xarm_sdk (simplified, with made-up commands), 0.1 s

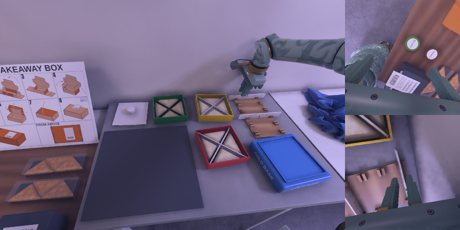R 596 -516 54, 17 -5 -98, 95 -26 18, 16. L 286 429 155, -1 0 -100, 100 0 -1, 110. Base. Head -21 46. Camera 187 -28 471, 66 -25 -71, -35 -94 0
right.set_servo_cartesian([596.2, -516.3, 54.0, 169.6, 0.0, 74.8])
right.set_gripper_position(122)
left.set_servo_cartesian([285.5, 429.2, 155.0, -179.5, 0.3, 89.8])
left.set_gripper_position(850)
base.move(0.0, 0.0, 0.0)
head.move(-20.5, 45.6)

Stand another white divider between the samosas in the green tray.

right.set_servo_cartesian([597.0, -516.5, 48.3, 169.5, 0.0, 75.2])
left.set_servo_cartesian([285.4, 429.2, 155.1, -179.5, 0.3, 89.8])
head.move(-20.4, 45.6)
